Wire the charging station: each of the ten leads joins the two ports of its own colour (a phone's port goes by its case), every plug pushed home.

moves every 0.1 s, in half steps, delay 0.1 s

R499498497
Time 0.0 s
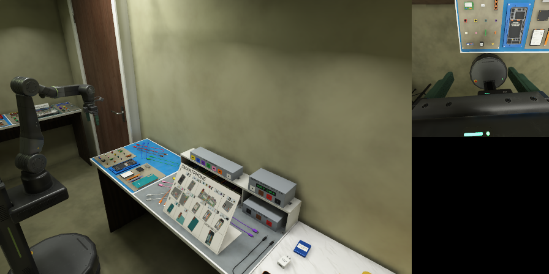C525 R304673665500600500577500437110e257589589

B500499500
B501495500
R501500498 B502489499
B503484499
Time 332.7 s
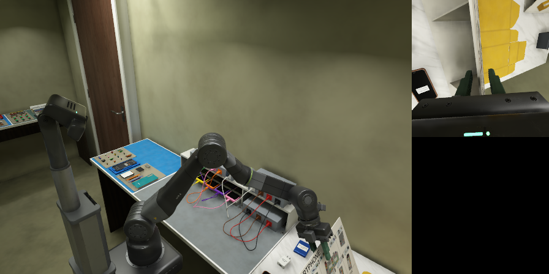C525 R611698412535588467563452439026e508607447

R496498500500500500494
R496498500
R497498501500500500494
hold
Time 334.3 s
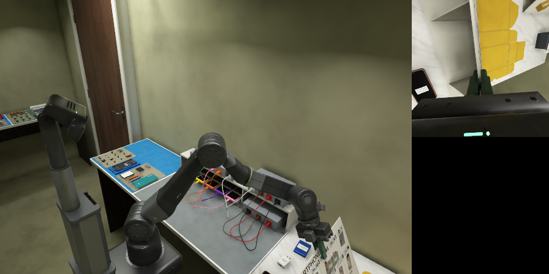C525 R611697412536587466563451440003e508607447

hold
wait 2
R496478500
R496456500
R497436501501502498500
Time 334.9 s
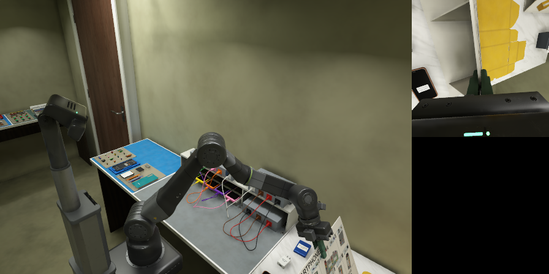C525 R610695412534588467564452439003e508607447

R492430503499508497500
R480440507499520497500
R469460513499532497500
R461480516498538499500
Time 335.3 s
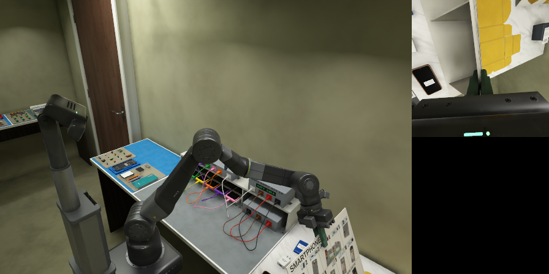C525 R608683413531588463556452432003e504603448

R461490516498540499500
R459496515501542498500
R459496515501542498500
R459496515500540500500
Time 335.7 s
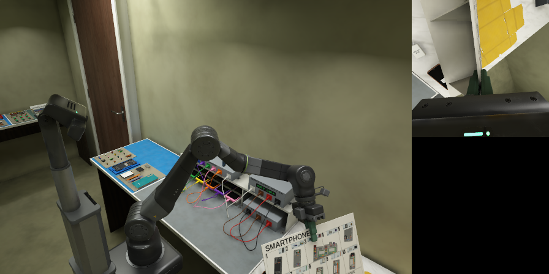C525 R599681416517588455531452418003e502602451

R461496516500540500500
R461496516498542499500
R460496514498542499500
R459496515501540498500
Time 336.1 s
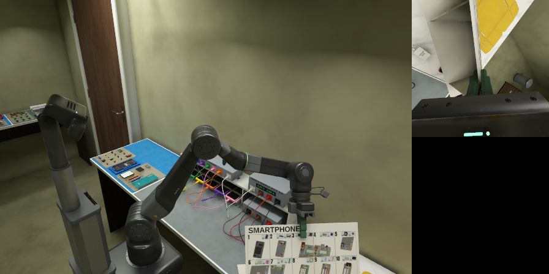C525 R590681420499588452500452412003e502603454

R459494515501540498500
R459494515498540499500
R461496516498540499500
R461496516500542500500
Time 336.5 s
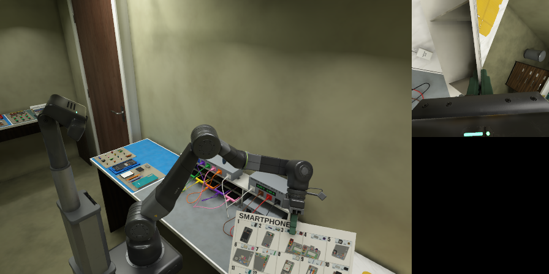C525 R582681423486588454475452416003e502603454

R459496515500542500500
R452496521500540500500
R442496530500540500500
R434498544500532500500
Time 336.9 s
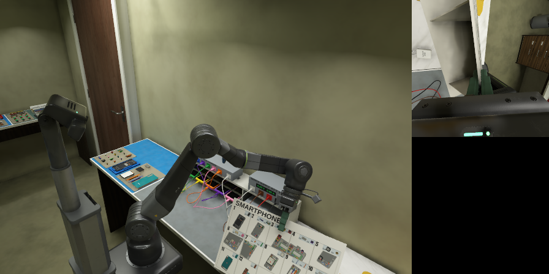C525 R573680428472588462449453428003e502602455

R430500555498522499500
R428500563498512499500
R428500563
R429500566501500503500
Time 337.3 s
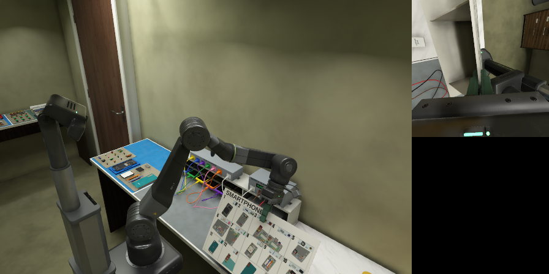C525 R556681442467588466439453437003e489595459

R429500566
R429502566
R429500566
R429500568
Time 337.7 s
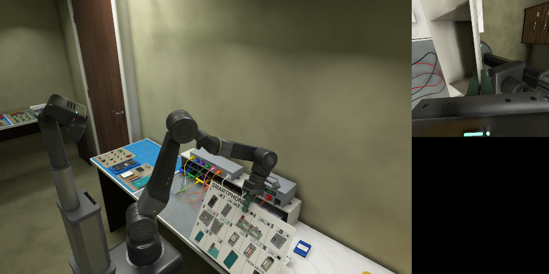C525 R542682455467588466439452437003e481591461

R429500566
R429502566
R431502567
R431502567
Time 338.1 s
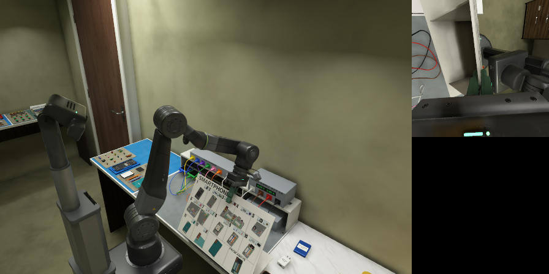C525 R525683472467588466439452437003e468587465

R429502566
R429500566
R431500567
R432504565
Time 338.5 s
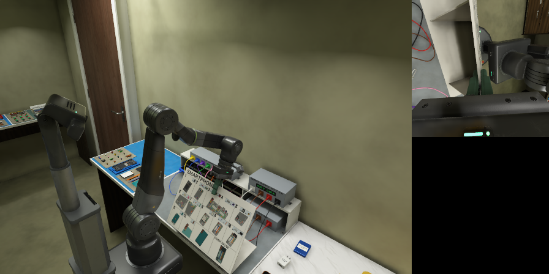C525 R511684485467588466439452437003e462586466

R435510564
R442520556
R453530546
R464536535
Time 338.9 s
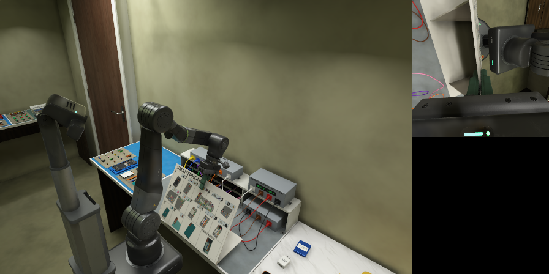C525 R498688498467588466439453437003e457585469

R474538526
R482532517
R489522511
R494512504
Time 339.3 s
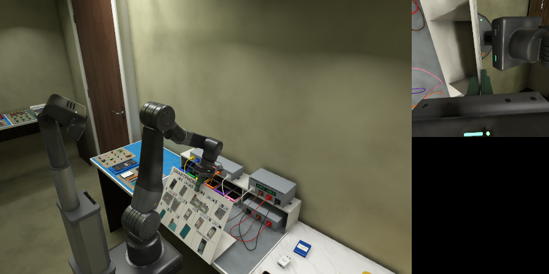C525 R493696503467588466439453437003e458587474

hold
hold
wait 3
R502498496
hold
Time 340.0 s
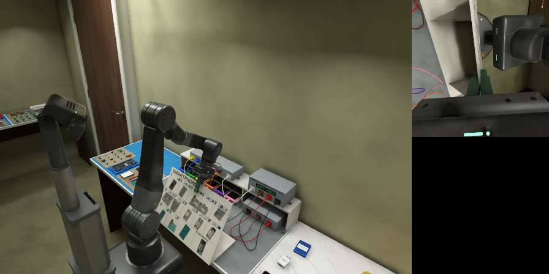C525 R492697503467588466439452437003e458587475

hold
hold
R502502505497500501500
R507506509
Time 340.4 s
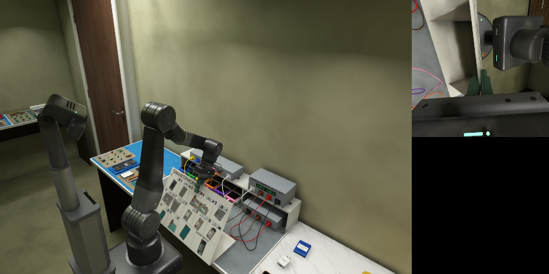C525 R493697503467588466439452437003e458587475

R512504514497500501500
R515500515
R515498515
R514498514
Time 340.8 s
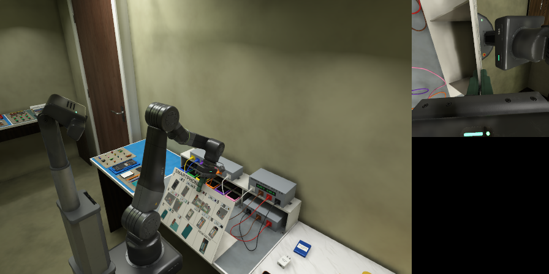C525 R496698507466587465439451437003e461589479

R514498514
R515498515
R514498514
R511498511
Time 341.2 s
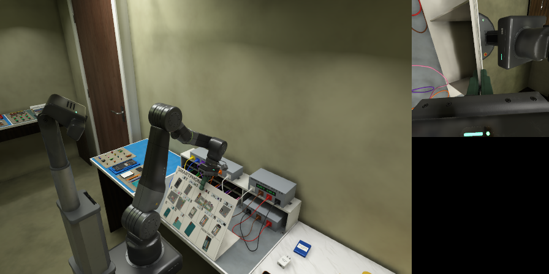C525 R499698510466587464439451438003e464590482

R506498507
hold
hold
hold
hold
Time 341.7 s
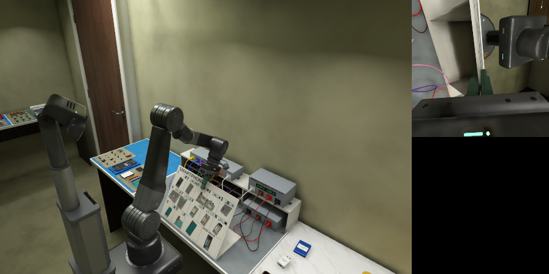C525 R500698512466587464439451438003e465591483

R501500498
R501502498
R498504499
hold
R499496497
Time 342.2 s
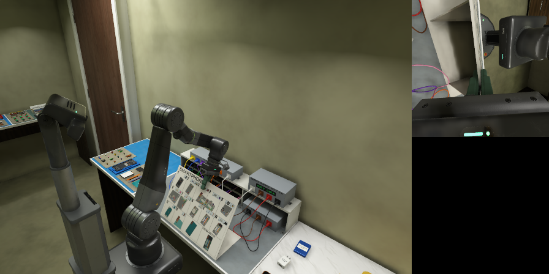C525 R500698512466587464440450438003e465591484

hold
hold
hold
hold
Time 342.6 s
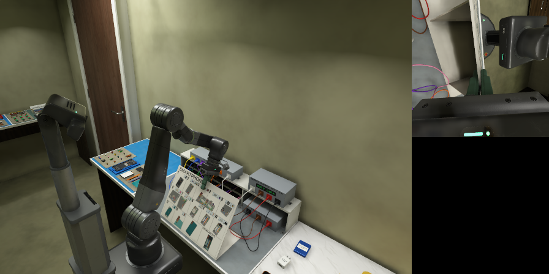C525 R500698511466587464439451437003e465591483

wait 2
R498500499500500500540
R498500499500500500540
R498500499501500498540
R499500497501500498540
R499498497500500500520
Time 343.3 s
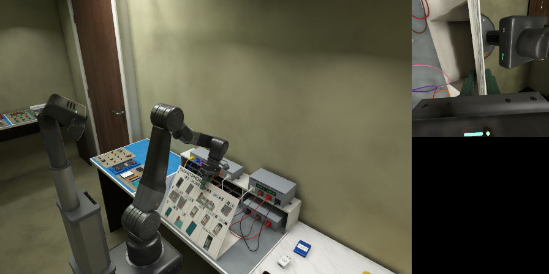C525 R500698512466587464439451438031e465591483

hold
hold
hold
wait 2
R505482504
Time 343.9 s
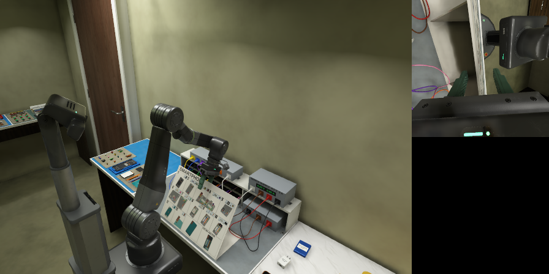C525 R501698512466587464439451438051e465591483

R512462514
R519444521
R524432525
R527424524503500497500
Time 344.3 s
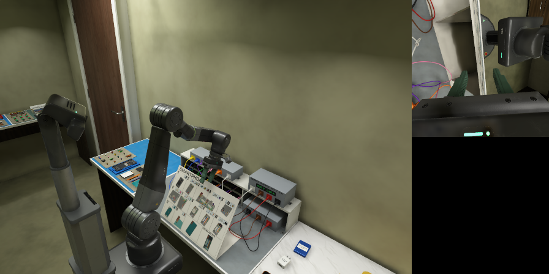C525 R504689515466587464439451438051e464591483

R524424516508500492500
R508432497517500485500
R494442478525500476500
R488450467529500471500
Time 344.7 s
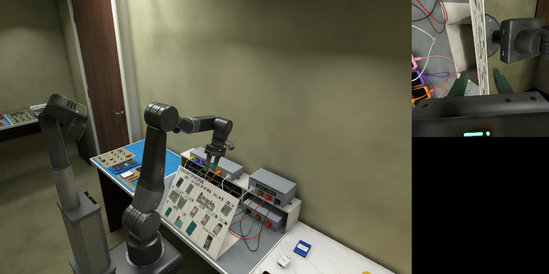C525 R507672516477594476434466432051e456586471

R488458467529500473500
R489466469525500476500
R491472475522500479500
R492478482517500485500
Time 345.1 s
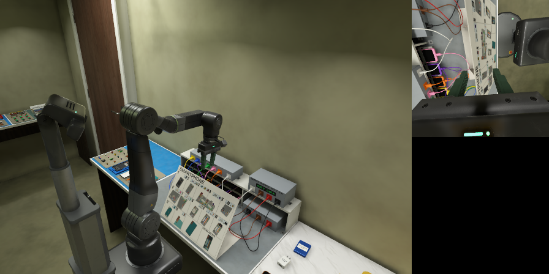C525 R505665510494600493431491429051e445582456

R496484490511500489500
R498492495
hold
hold
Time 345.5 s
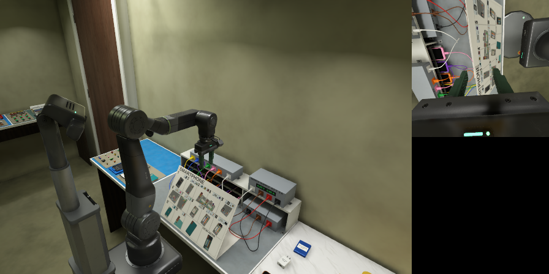C525 R504662508500600500430500428051e438581447

hold
hold
hold
hold
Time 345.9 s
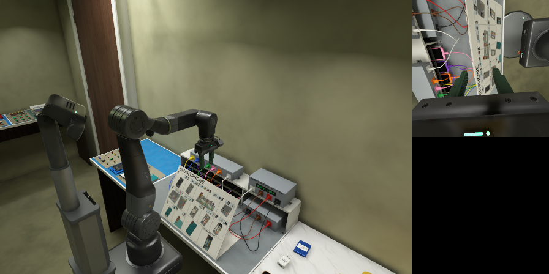C525 R504662508500600500430500428051e439581447

hold
hold
hold
hold
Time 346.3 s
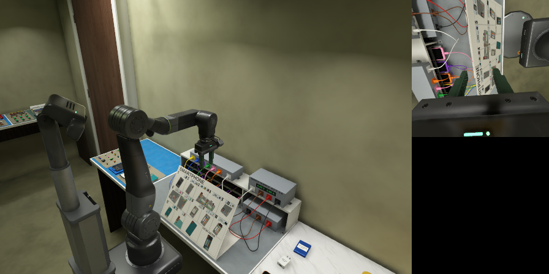C525 R504662508500600500430500428051e439581447

done
